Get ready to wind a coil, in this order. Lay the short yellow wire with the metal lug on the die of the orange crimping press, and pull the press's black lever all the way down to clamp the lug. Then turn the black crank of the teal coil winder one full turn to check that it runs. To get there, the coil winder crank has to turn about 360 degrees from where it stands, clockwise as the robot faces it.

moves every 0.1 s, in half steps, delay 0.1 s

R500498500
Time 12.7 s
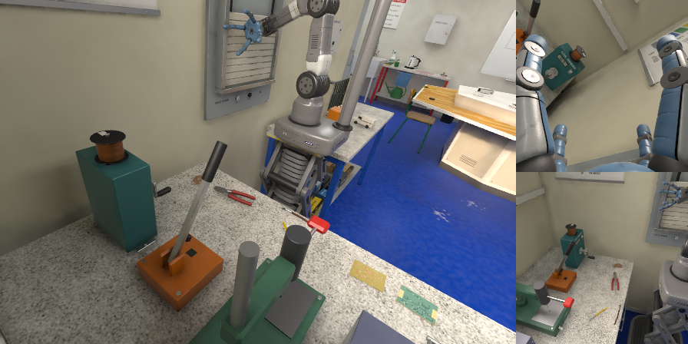C533 R488525520454511412411484544126t500427623i572500623m500572623r428500623e558491526

Ri502500499r498500499
Ri509500496r491500496
Ri512500494r488500494
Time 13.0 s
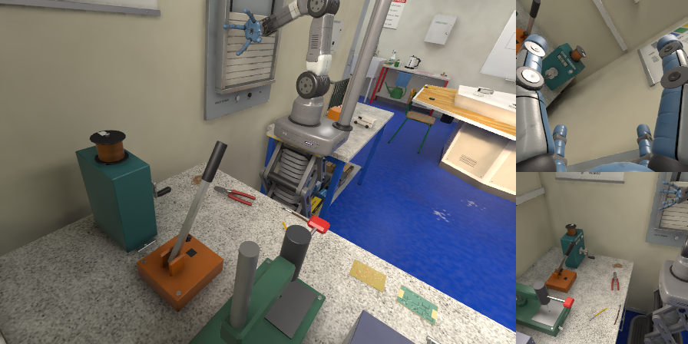C533 R488525520454511412411484544126t500427623i575500622m500572623r425500622e558491526

Ri520500487r481500488
Rr485500490
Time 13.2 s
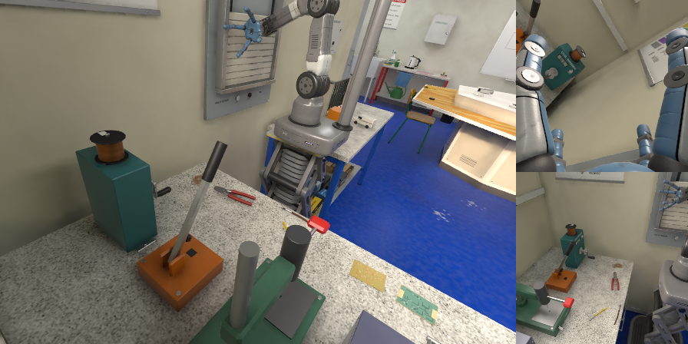C533 R488525520454511412411484544126t500427623i584500617m500572623r416500617e558491526

Rr489500492
Ri506500496r494500495
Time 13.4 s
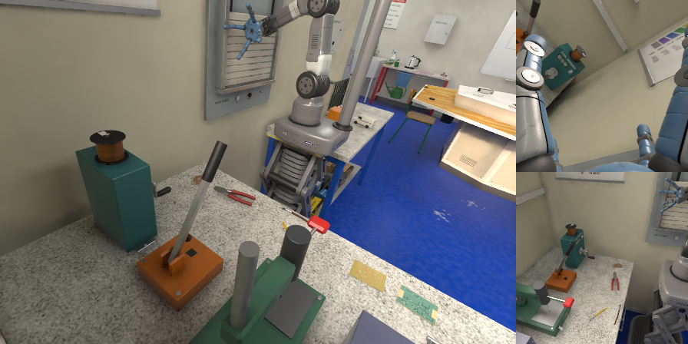C533 R488525520454511412411484544126t500427623i593500611m500572623r407500611e558491526

hold
hold
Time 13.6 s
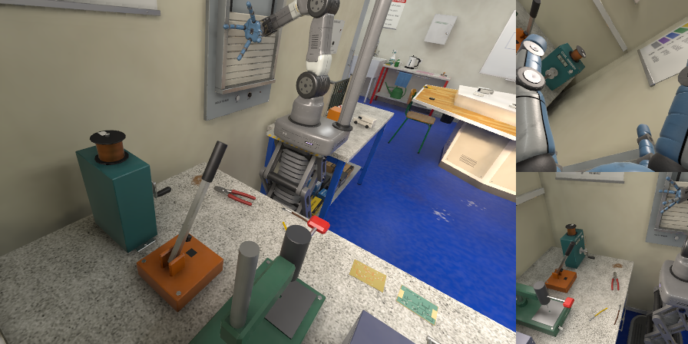C533 R488525520454511412411484544126t500427623i596500609m500572623r405500609e558491526

R500504500
R500516500e500516500
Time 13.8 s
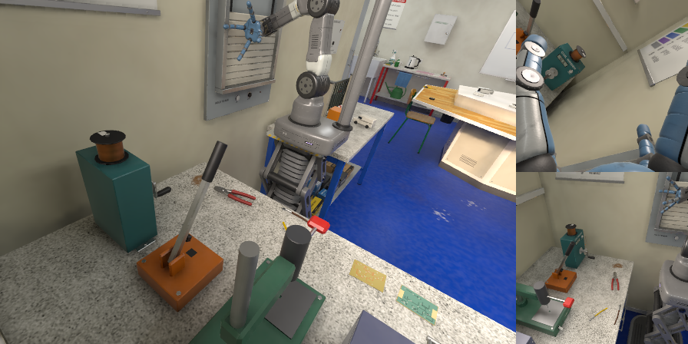C533 R488525520454511412411484544126t500427623i596500608m500572623r404500609e558491526

R498532501e500534500
R499546503e498548501
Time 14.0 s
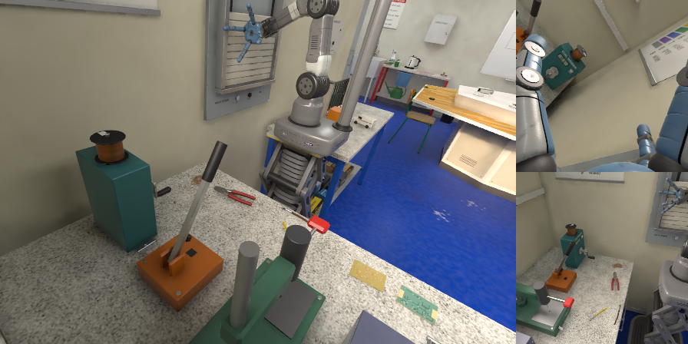C533 R488527520454511412411484544126t500427623i596500608m500572623r404500609e558492526

R501552502e499548503
R500546500e500544500
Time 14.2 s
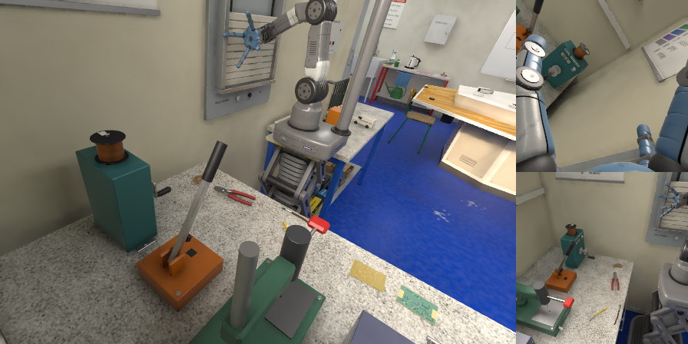C533 R488535520455511412411485544126t500427623i596500608m500572623r404500608e558500527

R500540500e500542500
R500536500e502542499
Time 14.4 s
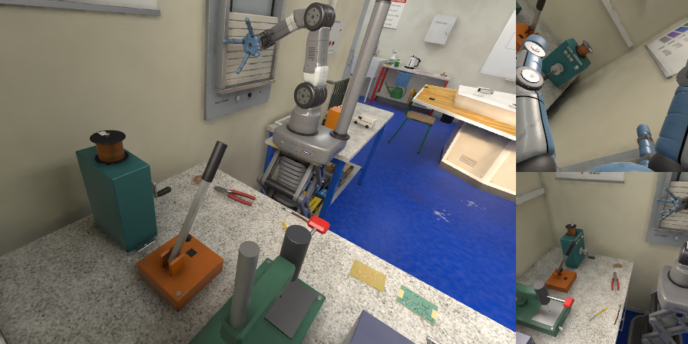C533 R487538520454511412411485544126t500427623i596500608m500572623r404500608e558502527

R500538500e502542499
R500538500e502542499
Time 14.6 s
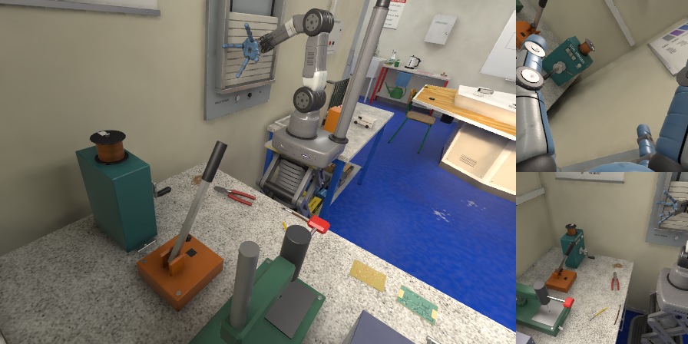C533 R487544520454511412411484544126t500427623i596500608m500572623r404500608e558509526

R500536500e502540499
R500528500e503540497
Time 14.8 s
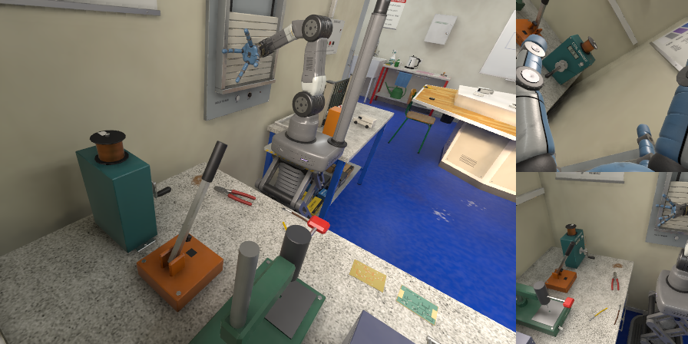C533 R488548520454511412411484544126t500427623i596500608m500572623r404500608e558513526

R500514500e503526497
hold
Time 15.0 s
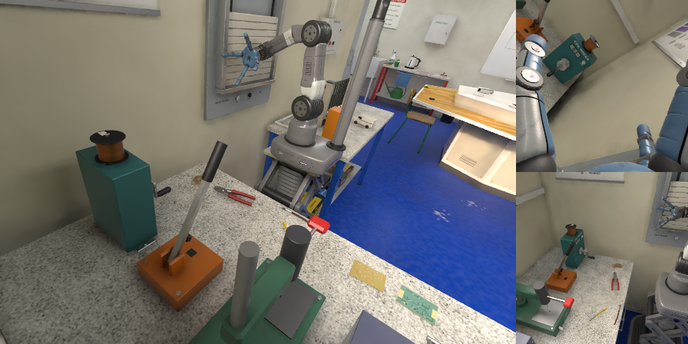C533 R487550520455511412411484544126t500427623i596500609m500572623r404500608e558515526

hold
hold
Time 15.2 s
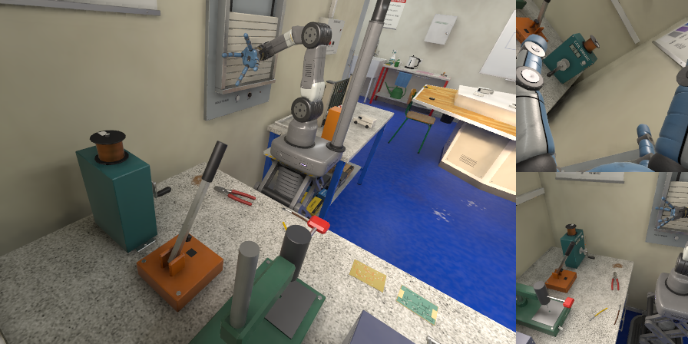C533 R488549520455511412411484544126t500427623i596500609m500572623r404500608e558517526

hold
R488508483506494492500t500503500m500497500
